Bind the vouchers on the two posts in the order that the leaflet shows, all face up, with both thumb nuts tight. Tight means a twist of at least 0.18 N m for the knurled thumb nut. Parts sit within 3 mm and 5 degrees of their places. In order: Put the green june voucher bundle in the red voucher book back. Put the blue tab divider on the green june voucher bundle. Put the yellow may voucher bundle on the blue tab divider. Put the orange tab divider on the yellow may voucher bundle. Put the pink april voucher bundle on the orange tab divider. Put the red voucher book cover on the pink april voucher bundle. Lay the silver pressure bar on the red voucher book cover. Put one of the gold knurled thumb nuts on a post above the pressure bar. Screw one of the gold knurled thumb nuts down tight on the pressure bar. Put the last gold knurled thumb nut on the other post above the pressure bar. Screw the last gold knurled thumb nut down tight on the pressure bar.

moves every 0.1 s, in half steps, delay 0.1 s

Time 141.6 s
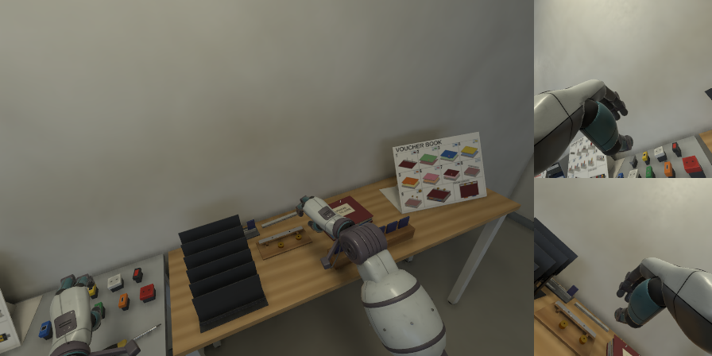C533 R515643403475572565464431562024t521536654i534580655m509580655e586685270 L376636338458566563537576446045t521475653i533409655m509409654e362591187

R455410460515476533500e561488518 L498506501498496501500
R494414477517476520500e587476534 L499504503
R539426498516480510500e618462545 L499506503500496500500
R564454515510486505500e617460535 L498504501499496498500
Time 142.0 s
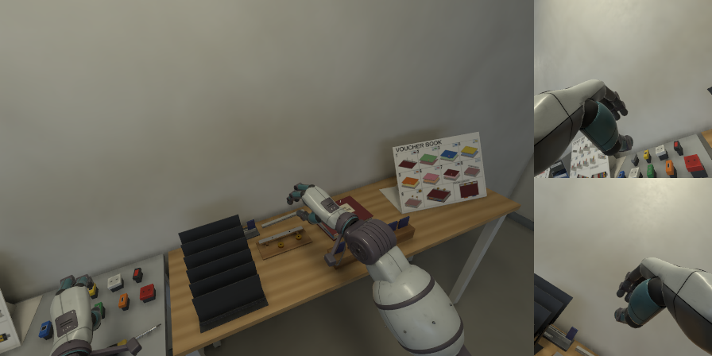C533 R513625398454559567467419549024t521536654i534580655m509580655e603680277 L375638338457566562539575447045t521475653i533409655m509409654e362591188

R568484522 L499504503
R543498515503498501500 L498502501498498501500
R514500504
hold
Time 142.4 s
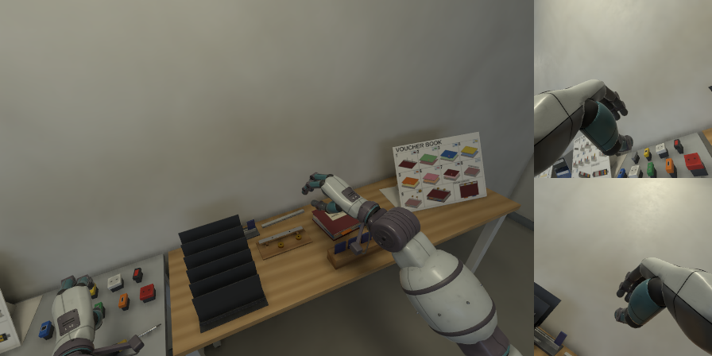C533 R522622401451557566467418546024t521536654i534580655m509580655e616676279 L375638338456567560540574446045t521475653i533409655m509409654e362592189

hold
hold
hold
hold
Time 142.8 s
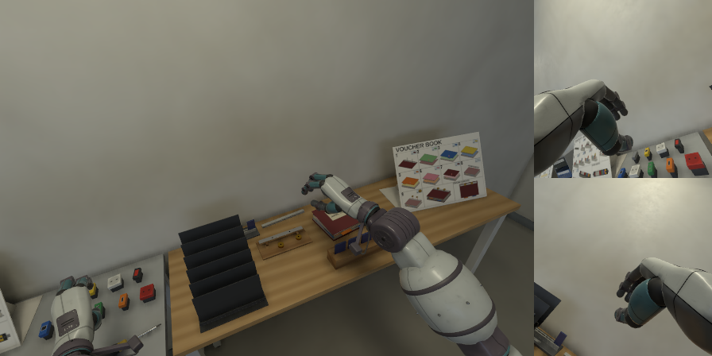C533 R522622401452557566467418546024t521536654i534580655m509580655e616676279 L375638338456567560540574446045t521475653i533409655m509409654e362592189

hold
L500500500
hold
hold
hold
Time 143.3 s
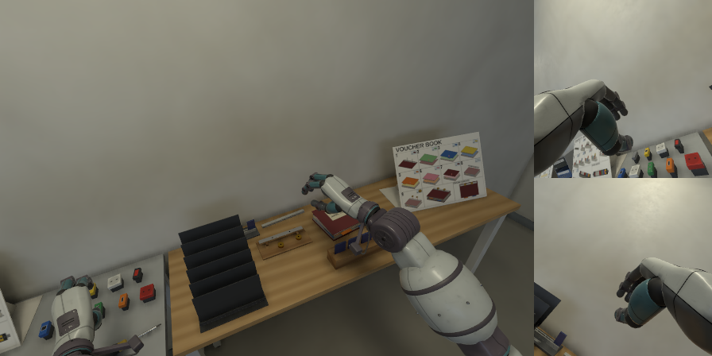C533 R522622401452557566467418546024t521536654i534580655m509580655e616676279 L375638338456567560540575446045t521475653i533409655m509409654e362592189

B501498499
B502495498
B503491496
L503500503 B503488495
B505484493
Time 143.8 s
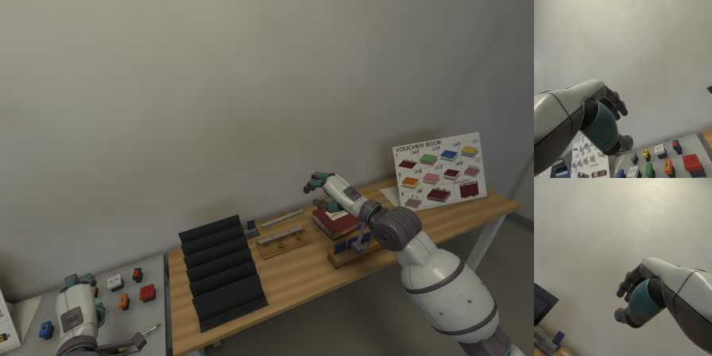C533 R525622403452557567467418546024t521536654i534580655m509580655e619676280 L378638341457567561539575446045t521475653i533409655m509409654e364592193

R503500501 B506481492
B507478491
B508475489
B508472488
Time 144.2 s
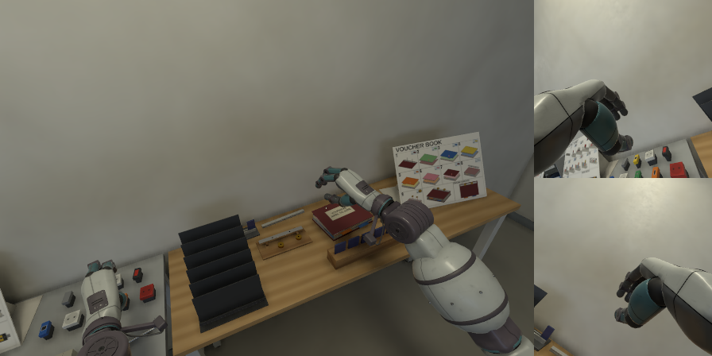C533 R537622409454557568468418547024t521536654i534580655m509580655e628676285 L388638352458567562538575445045t521475653i533409655m509409654e371592205

B509469487
B510467486
B511466485
B511464484
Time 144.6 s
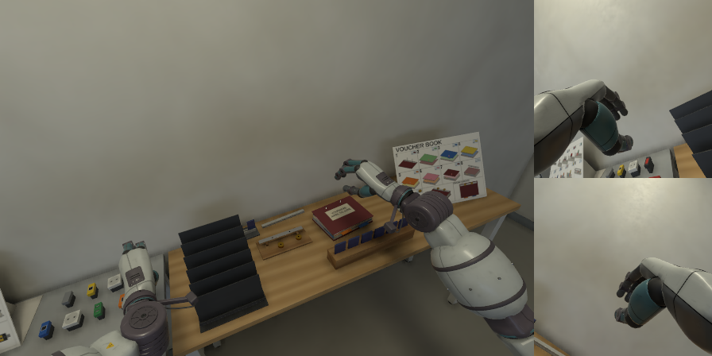C533 R556622418457557570470418548024t521536654i534580655m509580655e642676290 L405638367461567563535575444045t521475653i533409655m509409654e382592222

B511463484
B511462484
B511462484
B512462483
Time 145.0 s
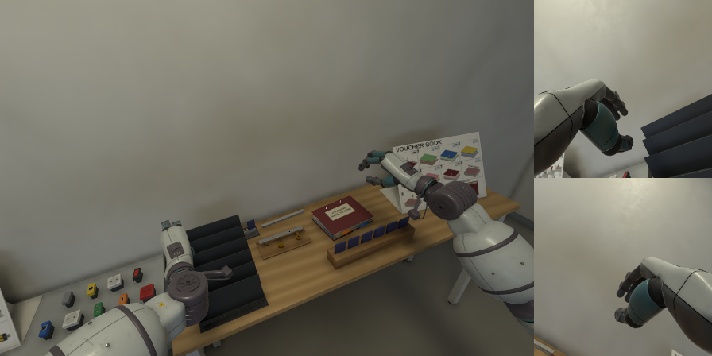C533 R578622429460557572473418550024t521536654i534580655m509580655e659676297 L425638385464567565533574442045t521475653i533409655m509409654e395592241

B512462483
B511462484
B511463484
B511464484
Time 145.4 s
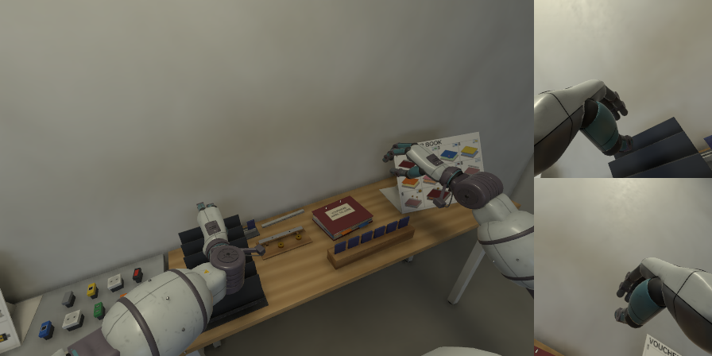C533 R602623438464557574475418551024t521536654i534580655m509580655e676676302 L447639402467567567530574440045t521475653i533409655m509409654e410592260

B510466485
B510468487
B509470487
B508473488
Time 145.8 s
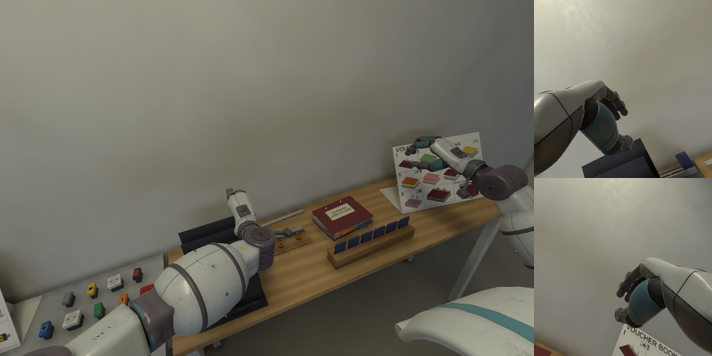C533 R624623445467557575477418552024t521536654i534580655m509580655e690676306 L467638416470567568527574439045t521475653i533409655m509409654e423592275

B508476489
B507479491
B506482492
B504485494
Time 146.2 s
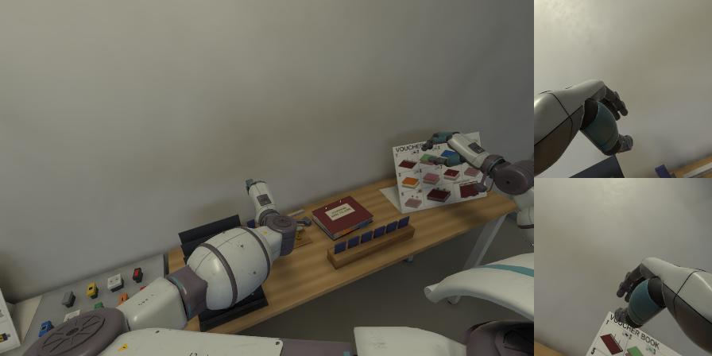C533 R639623449469557576479418553024t521536654i534580655m509580655e700676308 L481638425472567569525574438045t521475653i533409655m509409654e432592285

B503488495
B502492497
B502496498
hold
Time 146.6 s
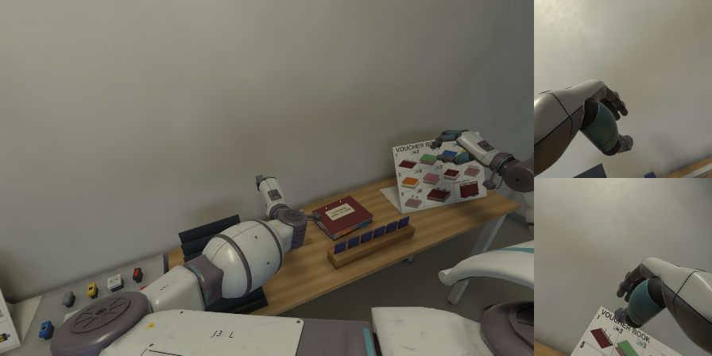C533 R645623451470557577480418553024t521536654i534580655m509580655e704676308 L487638429473567569524575438045t521475653i533409655m509409654e435592288

hold
hold
hold
hold
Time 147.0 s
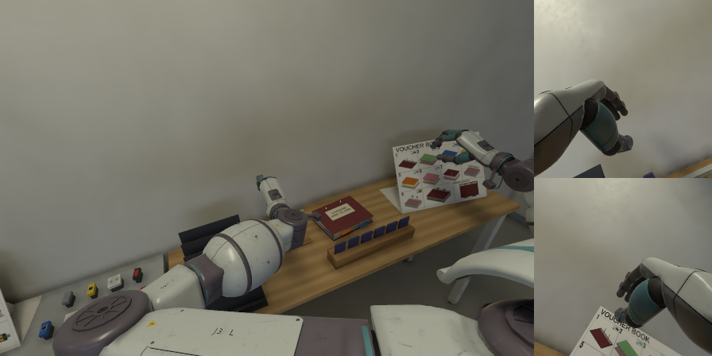C533 R645622451471557577480418553024t521536654i534580655m509580655e704676309 L487638429473567570524574438045t521475653i533409655m509409654e436592289

hold
hold
hold
hold
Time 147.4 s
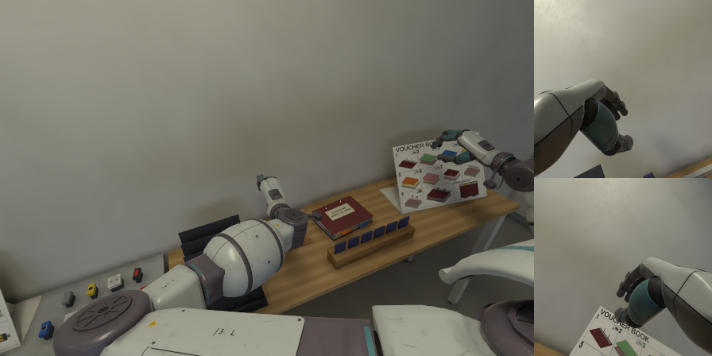C533 R645622451471557577480418553024t521536654i534580655m509580655e704676309 L488638429473567570524574438045t521475653i533409655m509409654e436592289

hold
L505522509481500494500
L512544517464500487500
L516556522454500483500
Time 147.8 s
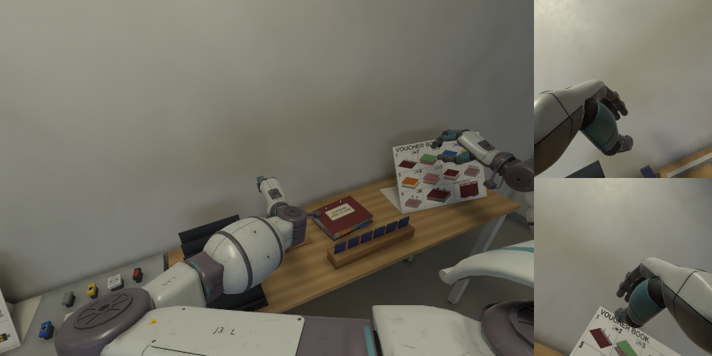C533 R645622451471557577480418553024t521536654i534580655m509580655e704676309 L489643431477576560528565429046t521475653i533409655m509409654e436591292

L516564522452500482500e512486549
L518568523452502482500e514486556
L516572522452502482500e517490558
L515580518454502483500e522500560
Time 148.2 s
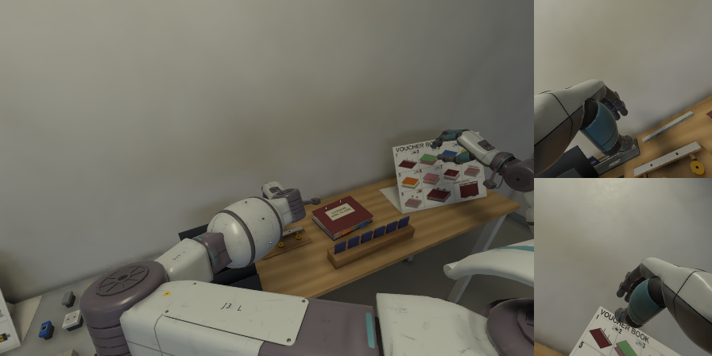C533 R645623451471557577480418553024t521536654i534580655m509580655e704676309 L492658434487593534533536413046t521475653i533409655m509409654e438590300

L513576519461500485500e525504555
L510570511473500490500e520512542
L504550507485500494500e515512525
L500530500
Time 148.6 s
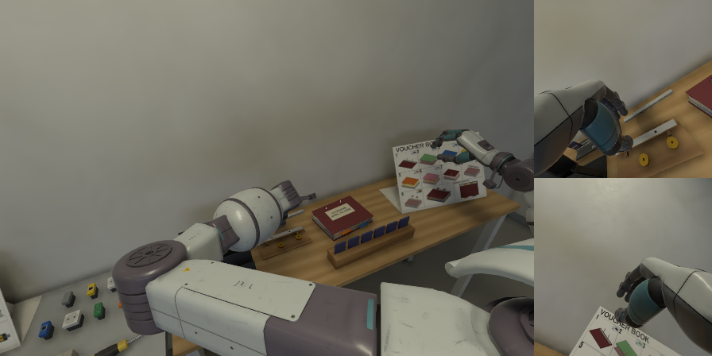C533 R645623451471557577480418553024t521536654i534580655m509580655e704676309 L495675436497600508534509406046t521475653i533409655m509409654e444592313

hold
hold
hold
hold
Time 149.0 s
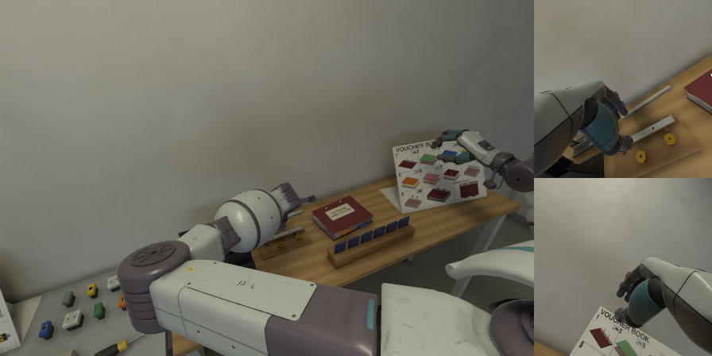C533 R645622451471557577480418553024t521536654i534580655m509580655e704676308 L495676436497600508534509407046t521475653i533409655m509409654e444592313

hold
L511528507500502500500t500496500i500504500m500503500
L521556512500504500500t500494500i500505500m500505500
L516570510i500505500
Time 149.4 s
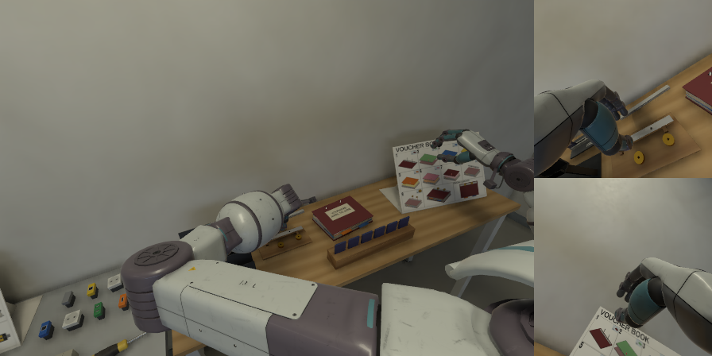C533 R645622451471557577480418553024t521536654i534580655m509580655e704676308 L498682438497600508533509406040t521472653i533412655m509411654e446595316

L504562505t500496500i500505500m500505500e513524513
L500552500t500497500i500505500m500505500
L501542497500500500500t500497500i500505500m500505500
L499530498t500497500i500506500m500505500
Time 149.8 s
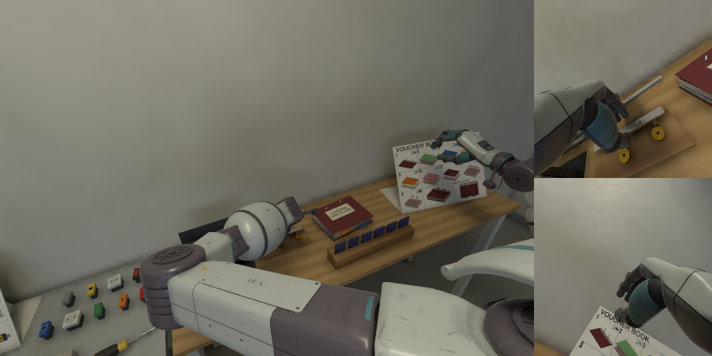C533 R645622451471557577480418553024t521536654i534580655m509580655e704676309 L498694438497600508533508406030t521468653i533418655m509418654e448600318

L500518500t500497500i500506500m500505500
L500510500t500496500i500506500m500505500
L500506500i500506500m500505500
Lt500496500i500499500m500505500
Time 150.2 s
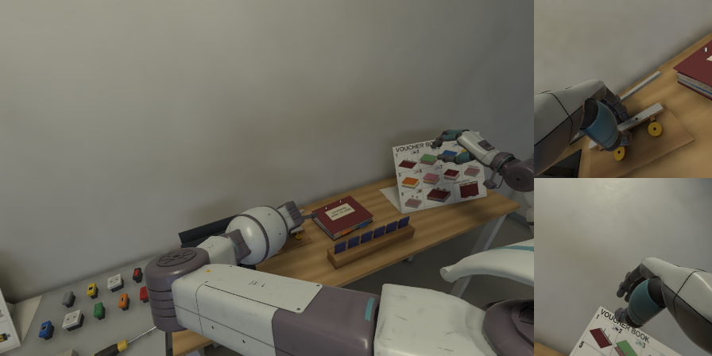C533 R645622451471557577480418553024t521536654i534580655m509580655e704676309 L498697438497600508533508406019t521464653i534425655m509423654e449602318

L500502500t500496500i500498500m500505500
Lt500496500m500505500
Lt500496499i500505499m499503499
Lt502485495i499511497m499507496
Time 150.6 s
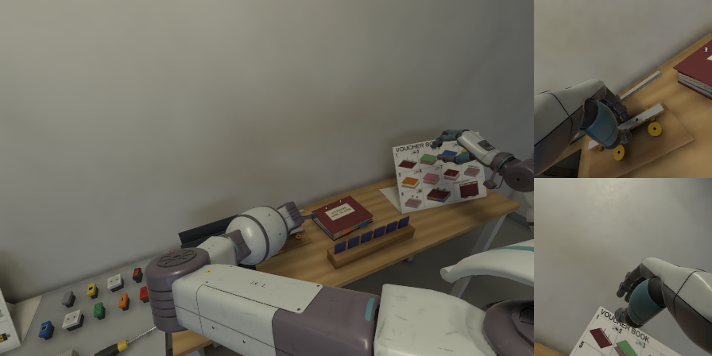C533 R645622451471557577480418553024t521536654i534580655m509580655e704676309 L498697438497600508533509406016t521462653i534424655m509426655e449602318

Lt503474491i498515495m499512493
Lt503472489i498513495m499514493
Lt503472490i497514495
L500494500
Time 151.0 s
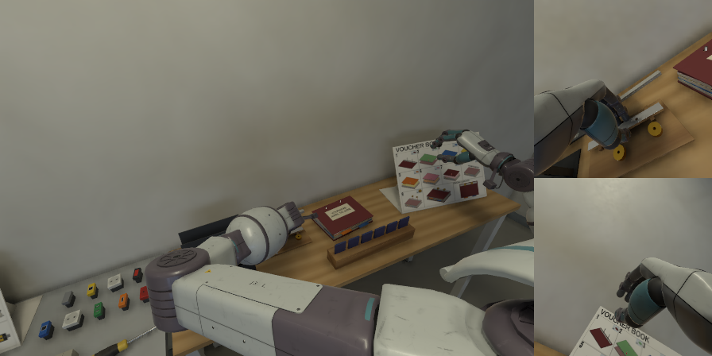C533 R645622451471557577480418553024t521536654i534580655m509580655e704676309 L498697438497600508533508406012t522460652i534428654m509427654e449602318

L500486500
L500476500i498514495
L500468500
L508450506e495474504
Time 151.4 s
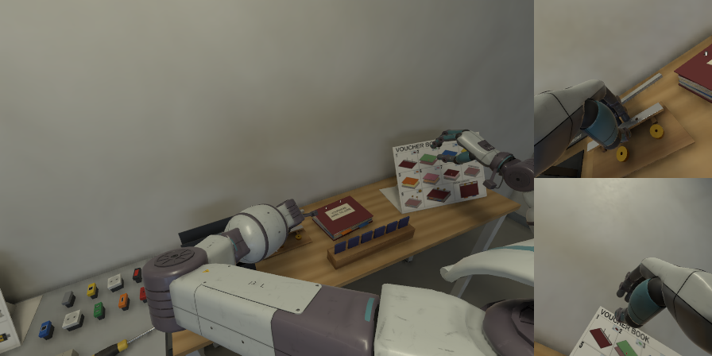C533 R645622451471557577480418553024t521536654i534580655m509580655e704676309 L498693438497600508533509406012t522460653i533428654m509428654e448601317

L523428513e499468515
L545418529500496500500e511472534
L573428543498494501500e530484560
L595440557498492501500e550492580
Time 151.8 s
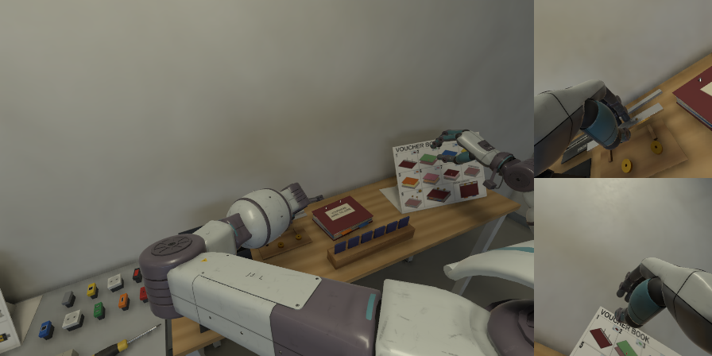C533 R645622451471557577480418553024t521536654i534580655m509580655e704676309 L505678442497600508535509407012t522460653i533428654m509428654e448595320

L606456564498492501500e564500591
L608472565500492500500e575506593
L610486565500492500500e583510592
L605500562500492500500e589514584
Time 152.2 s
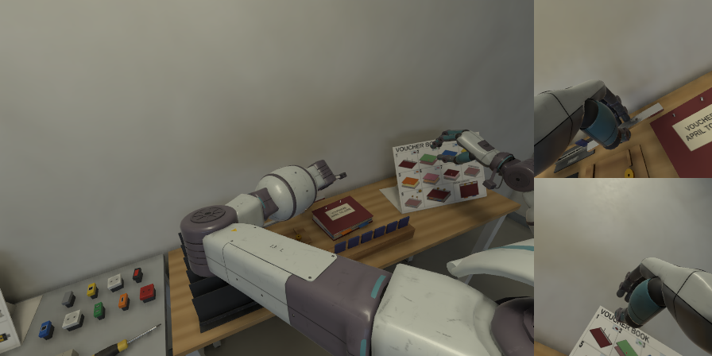C533 R645623451471557577480418553024t521536654i534580655m509580655e704676309 L528670456497600507540508409012t522460653i533428654m509428654e461595339

L597514556501492502500e590520574
L576528544503494501500e575524555
L549542528e553526533
L521540514
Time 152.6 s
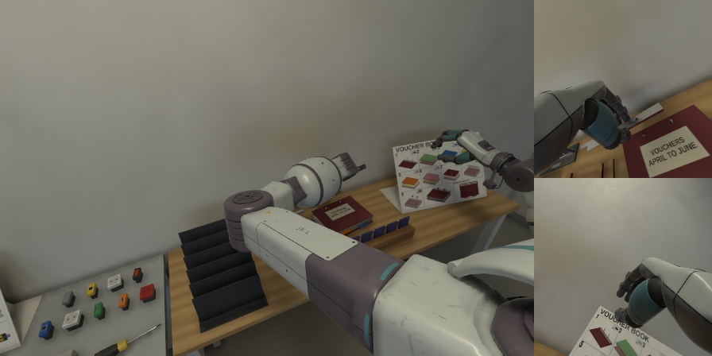C533 R646623451471557577480418553024t521536654i534580655m509580655e704676309 L547676468496600506545507411012t522460653i533428654m509428654e482600357

L504522507
L496512501
L496506501
L498506501
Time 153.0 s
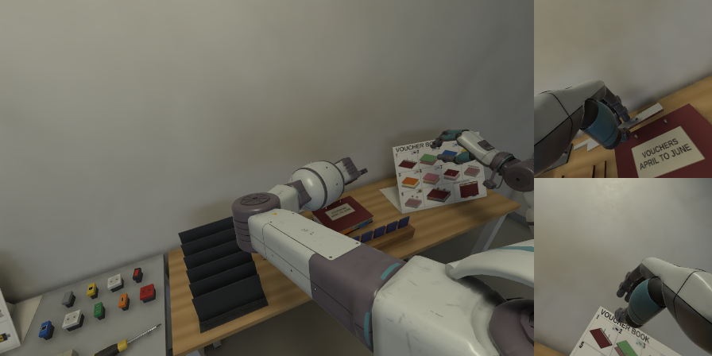C533 R645622451471557577480418553024t521536654i534580655m509580655e704676309 L548679469497600507545508411012t522460653i533428654m509428654e484602357

L498504501
L498502501500498500500
hold
hold
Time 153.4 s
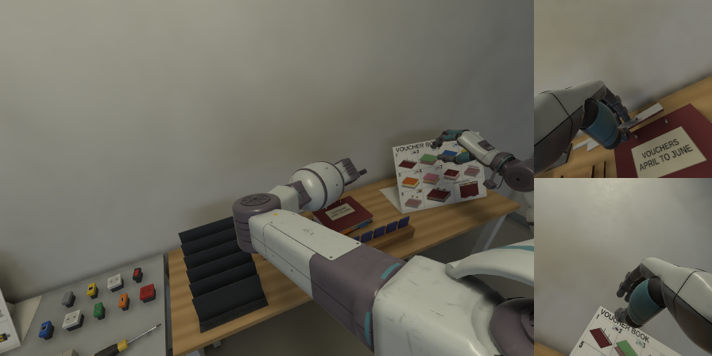C533 R645622451471557577480418553024t521536654i534580655m509580655e704676309 L547679469496600507545508411012t522460653i533428654m509428654e484603357

hold
L525504504500502500500t502472490
L549510509
L561512511e542508526
L554512511500502500500e540504525
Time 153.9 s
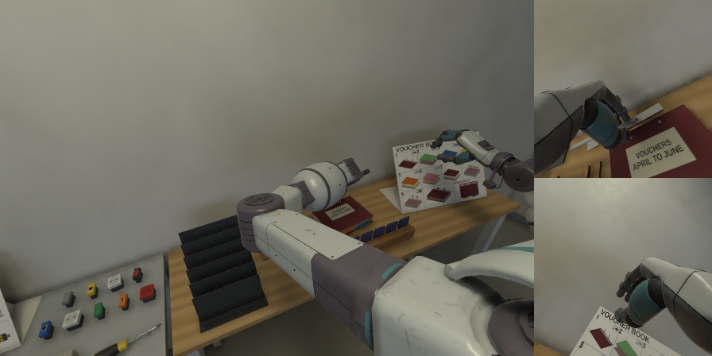C533 R645622451471557577480418553024t521536654i534580655m509580655e704676309 L554681470497600507545508411012t521460653i533428654m509428654e490605361

L539516508
L522524503
L503522501
L497512503
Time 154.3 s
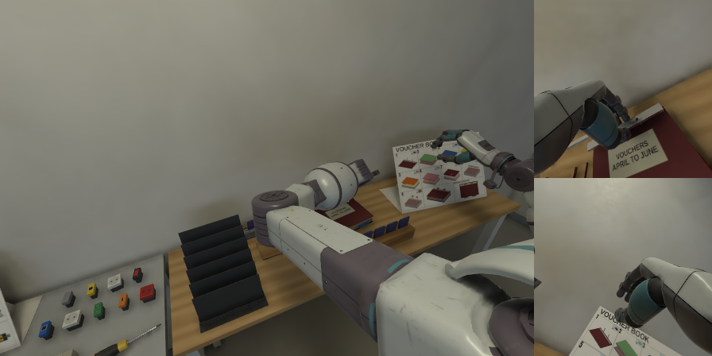C533 R645623451471557577480418553024t521536654i534580655m509580655e704676309 L561686472497600507544507410012t521460653i533428654m509428654e495607363

L495506504
L496508501
L496506501
L496502501
